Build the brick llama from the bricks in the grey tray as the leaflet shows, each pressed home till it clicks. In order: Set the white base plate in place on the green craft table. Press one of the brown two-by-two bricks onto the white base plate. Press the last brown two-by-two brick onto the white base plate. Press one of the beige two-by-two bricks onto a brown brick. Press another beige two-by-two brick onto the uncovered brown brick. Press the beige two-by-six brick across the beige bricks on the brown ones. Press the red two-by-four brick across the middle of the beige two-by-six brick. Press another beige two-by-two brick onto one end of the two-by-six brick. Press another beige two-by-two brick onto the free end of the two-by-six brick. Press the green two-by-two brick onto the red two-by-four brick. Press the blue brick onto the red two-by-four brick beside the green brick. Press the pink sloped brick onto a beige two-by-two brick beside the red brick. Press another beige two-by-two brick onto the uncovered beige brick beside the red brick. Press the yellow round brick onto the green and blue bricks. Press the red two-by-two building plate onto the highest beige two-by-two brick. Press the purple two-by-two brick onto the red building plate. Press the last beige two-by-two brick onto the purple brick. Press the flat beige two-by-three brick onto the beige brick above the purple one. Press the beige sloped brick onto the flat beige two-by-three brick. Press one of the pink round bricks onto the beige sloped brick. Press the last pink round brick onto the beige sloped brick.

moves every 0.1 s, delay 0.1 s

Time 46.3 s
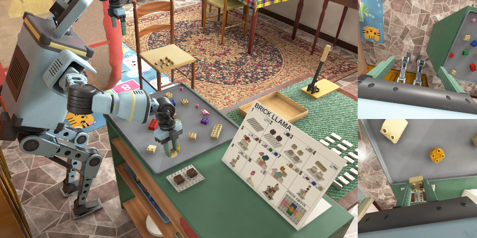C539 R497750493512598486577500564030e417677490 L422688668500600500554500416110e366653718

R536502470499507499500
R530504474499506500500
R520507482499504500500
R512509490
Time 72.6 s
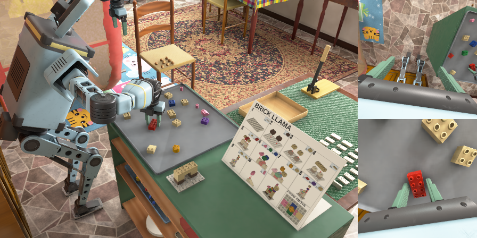C539 R472762558499600500596500473043e432689495 L424688668500600500554500416110e368653718

R500500500500500500460
R500500500500500500463
hold
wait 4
R500489499
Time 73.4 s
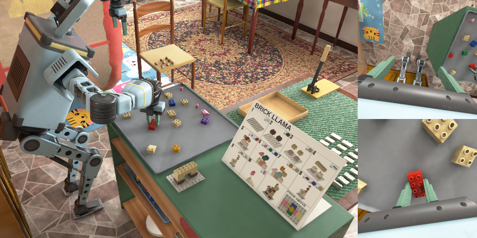C539 R472762558500600500596500473030e432689495 L424688668500600500554500416110e368653718

R501478497e495494498
R507475485500495500500e489488495
R513477471500490500500
R518482460500488500500
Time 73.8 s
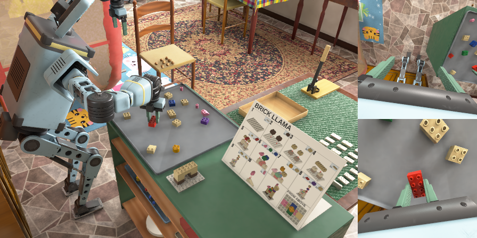C539 R473755555500600500597500476030e429686493 L424688668500600500554500416110e368653718

R521489455500487500500
R523493452499486500500
R523494452499485500500
R522494452500485500500
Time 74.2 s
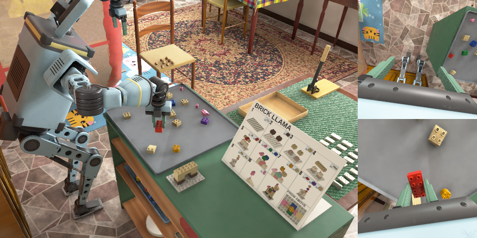C539 R481749536499600500600501495030e421678491 L424688668500600500554500416110e368652718

R522494451500486500500
R522493451499486500500
R523493452499485499500
R523494452500485499500
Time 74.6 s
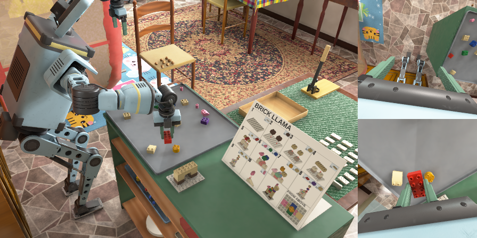C539 R491746514499600500599501516030e419677491 L424688668500600500554500416110e368652718

R523495451500485500500
R523495452499485500500
R523494453499486499500
R521495456499487499500
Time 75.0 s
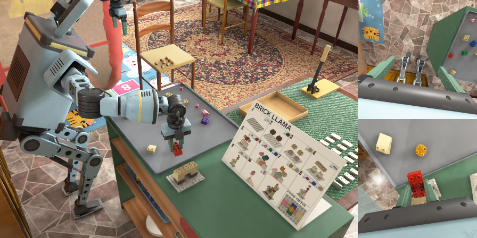C539 R501743492500600500592501538030e424682491 L424688668500600500554500416110e368652718

R518499461499488500500
R513504472499492500500
R508508483500495500500
R504505493
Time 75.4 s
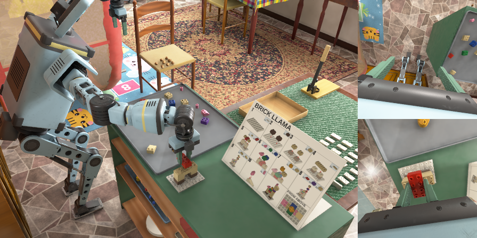C539 R508743476500600500585500553030e433692495 L424688667500600500554500416110e368652718

R501502499
R500500500499500500500
hold
hold
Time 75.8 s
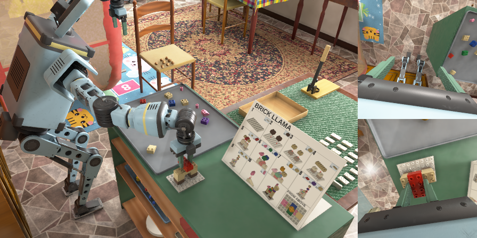C539 R509744474500600499584501555030e435694496 L424688668500600500554500416110e368652718

hold
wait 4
R500503501
R500505501
R501505500
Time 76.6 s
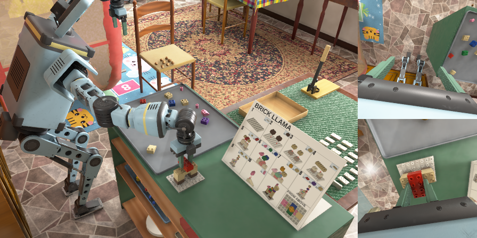C539 R509745474500600499584501555030e435694496 L424688668500600500554500416110e368652718

R500504500
R500504500
R500504500
R500510501
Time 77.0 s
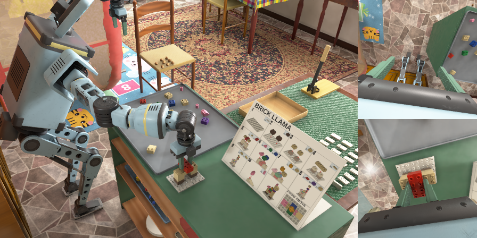C539 R509746474500600499584501555030e435694496 L424688668500600500554500416110e368652718

R500517501
R500516500
hold
hold
